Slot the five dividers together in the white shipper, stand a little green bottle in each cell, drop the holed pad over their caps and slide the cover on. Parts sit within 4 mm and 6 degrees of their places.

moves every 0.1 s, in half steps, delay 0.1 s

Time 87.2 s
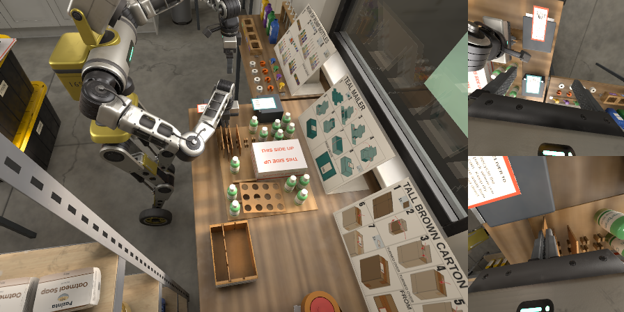C556 R495719441500600500599501514002e468668375 L497663478500600500491500600110e456617536

R503412488
R503408472e518442471
R506424443e511428443
R509446419e493444423
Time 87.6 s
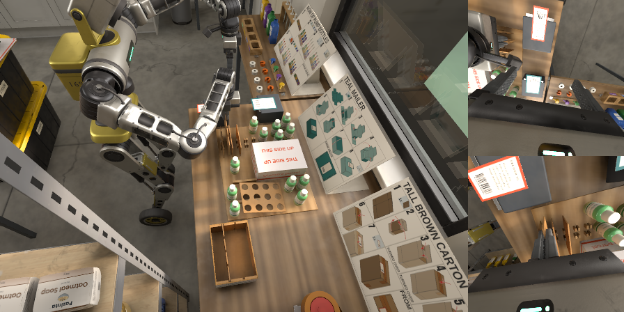C556 R495702438500600500599500514002e471659371 L497663478500600500491500600110e456617536

R511468404
R511484397
R510492394500498500500
R513494393
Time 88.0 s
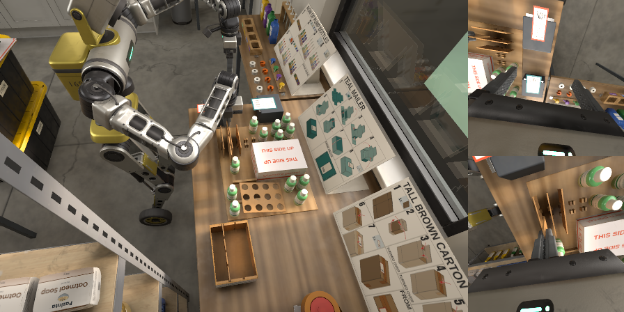C556 R497694418500600500599500514002e467651354 L497663478500600500491500600110e456617536

R513496393
R512494395
R512494395
R512494395
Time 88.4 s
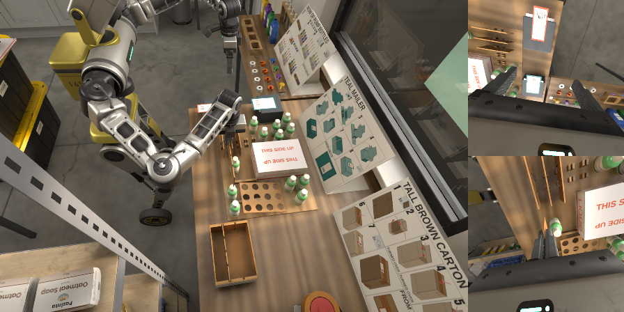C556 R500692395500600500599500515002e456648338 L497663478500600500491500600110e456617536

R512494395
R512494395
R512494395500498500500
R513494393
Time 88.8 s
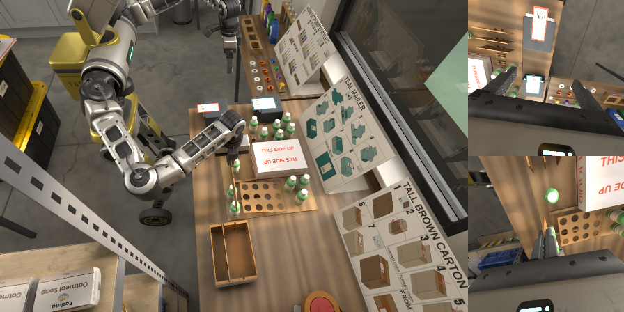C556 R502691372500600500599500515002e445645328 L497663478500600500491500600110e456617536

R513494393
R512494395
R512496395
R512500395
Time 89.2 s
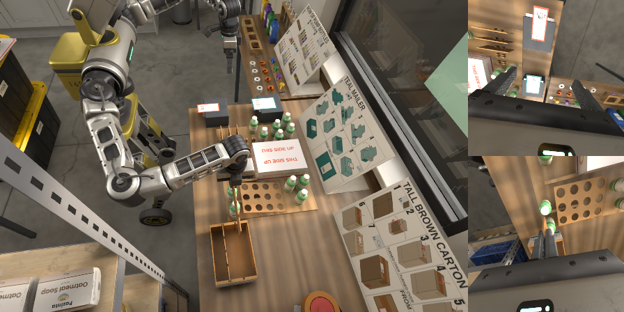C556 R505690348500600501599500516002e438642323 L497663478500600500491500600110e456617536

R512514400
R511530408
R507544439497498501500
R502548469
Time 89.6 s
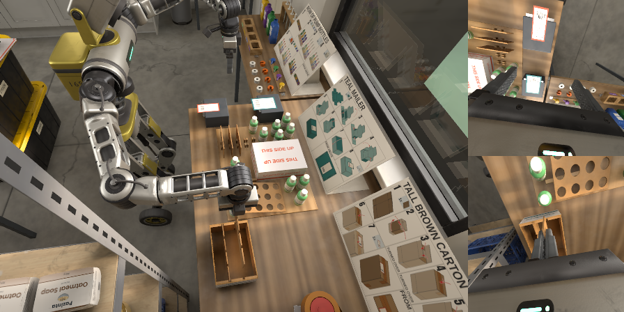C556 R508693326500600501599500516002e436642322 L497663478500600500491500600110e456617536

R502534489
R501516498
hold
hold
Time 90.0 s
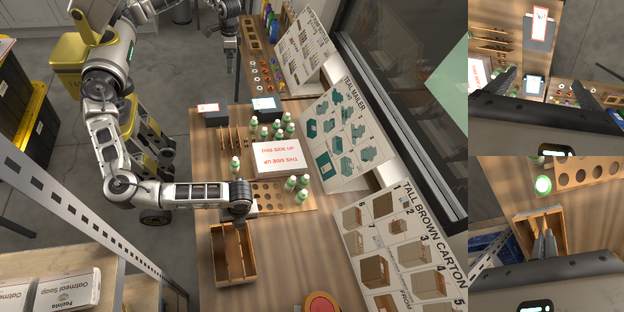C556 R508700322500600500599500517002e436643323 L497663478500600500491500600110e456617536

R500500500
hold
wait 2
R502506501507500500500
R502512501512500500500
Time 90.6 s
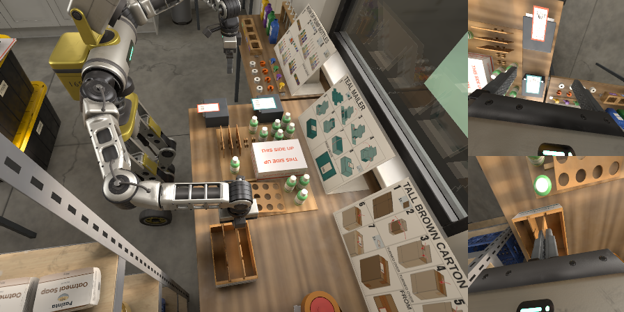C556 R508700322500600500599500517002e436643323 L497663478500600500491500600110e456617536

R502516501
R503514499502500501500
R501510498
R500506496
